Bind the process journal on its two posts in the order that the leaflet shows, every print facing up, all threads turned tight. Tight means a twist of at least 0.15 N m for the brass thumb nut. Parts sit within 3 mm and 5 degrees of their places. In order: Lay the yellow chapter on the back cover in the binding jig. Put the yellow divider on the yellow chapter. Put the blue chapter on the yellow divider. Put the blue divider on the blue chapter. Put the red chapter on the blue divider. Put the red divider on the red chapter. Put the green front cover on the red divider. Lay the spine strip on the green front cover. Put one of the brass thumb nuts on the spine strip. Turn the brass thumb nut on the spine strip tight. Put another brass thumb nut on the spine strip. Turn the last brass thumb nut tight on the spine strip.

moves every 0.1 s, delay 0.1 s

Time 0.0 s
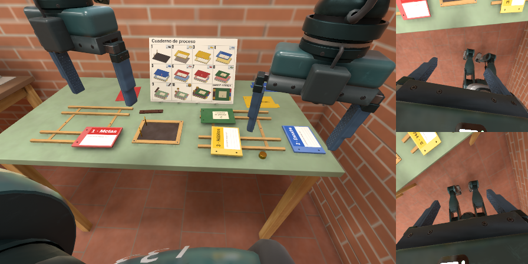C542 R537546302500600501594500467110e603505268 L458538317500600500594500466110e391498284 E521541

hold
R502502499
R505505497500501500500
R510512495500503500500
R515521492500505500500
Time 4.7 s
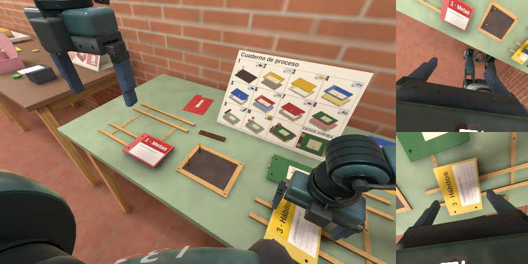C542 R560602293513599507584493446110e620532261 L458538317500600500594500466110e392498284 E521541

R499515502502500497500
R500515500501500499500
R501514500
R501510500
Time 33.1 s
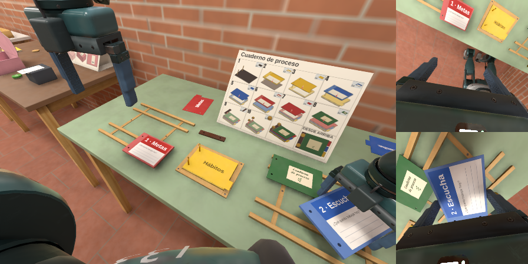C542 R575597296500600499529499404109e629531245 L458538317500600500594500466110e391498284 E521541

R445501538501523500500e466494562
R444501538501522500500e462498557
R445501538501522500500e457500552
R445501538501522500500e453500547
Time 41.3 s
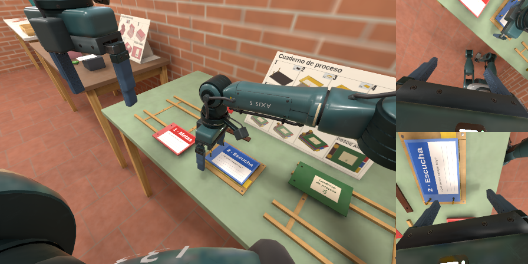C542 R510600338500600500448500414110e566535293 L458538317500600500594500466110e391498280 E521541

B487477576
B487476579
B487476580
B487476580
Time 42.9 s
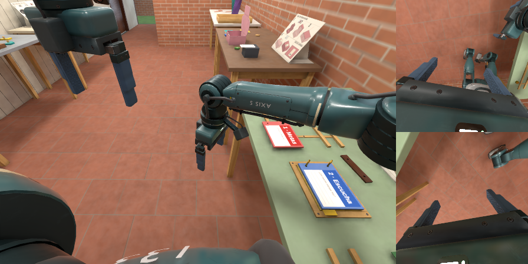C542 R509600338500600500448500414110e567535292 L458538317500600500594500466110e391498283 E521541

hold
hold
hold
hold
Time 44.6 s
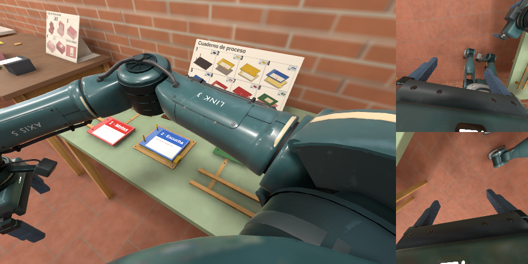C543 R404600279500600500559500419110e469534314 L404538223500600500568500574110e408497149 E453543

hold
hold
hold
hold
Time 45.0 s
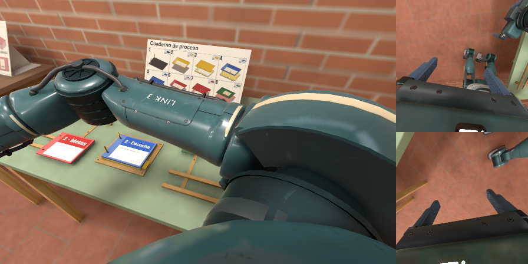C543 R399600267500600500568500427110e459534310 L406538211500600500558500581110e419497138 E446543

hold
hold
R508500504500504500500
R517500509500510500500
R529499515500516500500
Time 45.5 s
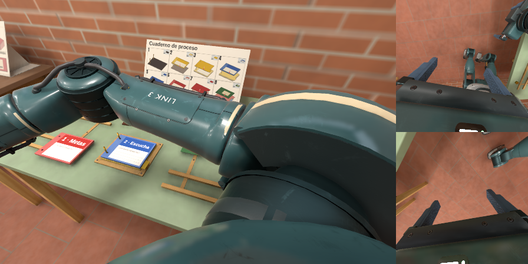C543 R402600269500600500563500422110e461533314 L406538211500600500558500581110e419497138 E446543

R539498520500522500500
R550498526500528500500
R557499530500532499500
R561499532499534499500
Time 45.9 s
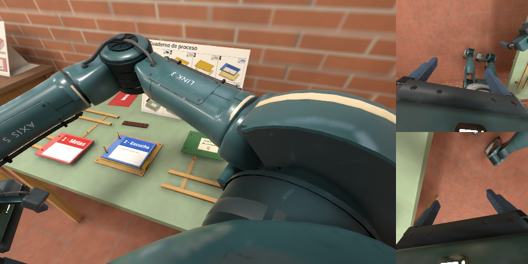C543 R426599282500600500522500402110e474529332 L406538211500600500558499581110e419497138 E446543

R561498533500534499500
R560498533500534499500
R560499533500534499500e559494531
R560499534500535499500e566495527
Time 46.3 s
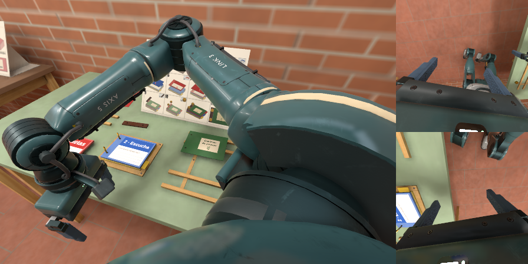C543 R449599295499600500477499403110e498526349 L406538211501600500558499581110e419497138 E446543

R560499535500535499500e573499522
R559499535500534499500e577505514
R559499536500534498500e585510507
R559499537500534499500e590516495
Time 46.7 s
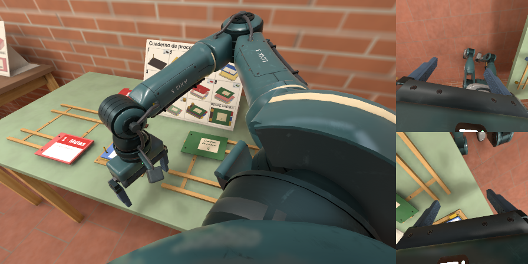C543 R474598311499600499431499427110e532527356 L406538211501600500558499581110e419497138 E446543

R558499537500534499500
R558500537500534499500
R558500537501534498500
R557500538501534498500
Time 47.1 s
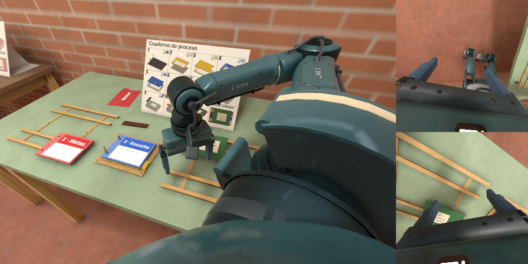C543 R499598327499600499404499471110e572540345 L406538211500600500558500581110e419497138 E446543

R557500539500535499500e561532443
R558500540500535499500e547530443
R558500540501534499500e533523449
R558500540500534498500e524514458
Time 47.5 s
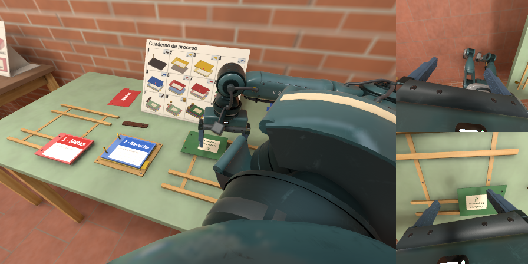C543 R523598344498600499403498522110e594552321 L406538211500600500558500581110e419497138 E446543

R557500541500534498500e517499469
R557500542500534499500e512495477
R557500542501535499500e507499484
R557500542501535498500e503501492
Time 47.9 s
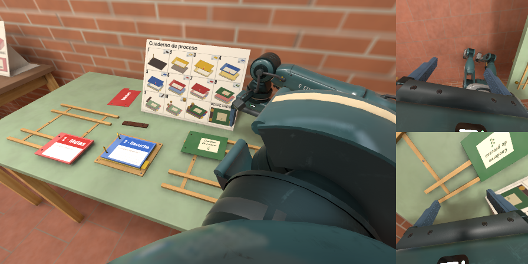C543 R547598362499600499426500568110e600553310 L406538211500600500558500581110e419497138 E446543

R557500543501534498500e500499500
R556500543500534499500e497498508
R556499544500535499500e495497513
R555499545501535499500e492495519
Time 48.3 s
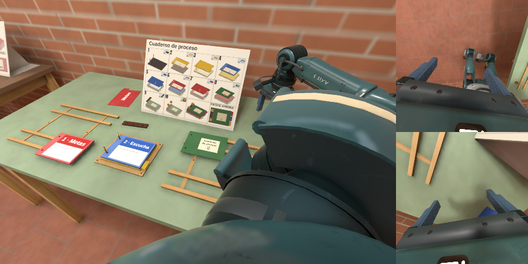C543 R570598381499600499470501595110e599552313 L406538211500600500558500581110e419497138 E446543

R553500544501533499500e489494523
R549500540501531499500e486493528
R543500535501527499500e484492529
R534499528501521498500
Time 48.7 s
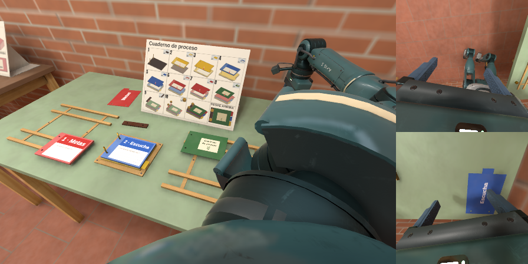C543 R591598398498600499516501599110e593549324 L406538211500600500558500581110e419497138 E446543

R525499521501516498500
R517499514500511499500
R511500509500506499500
R505500505
